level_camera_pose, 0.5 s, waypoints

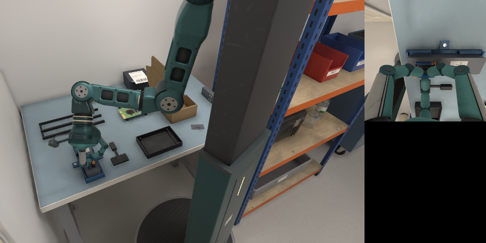R -272 680 585, 0 100 0, -2 0 100, 12, tips 0 -14 136, 12 7 137, -13 8 137. Base. Camera 1555, 5 64 77, 100 -7 0
R432670396500600500498500600012t500500500i500500500m500500500 B500500500

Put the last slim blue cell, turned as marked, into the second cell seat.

R431674397500600500498500600000t500502499i495497496m506497497
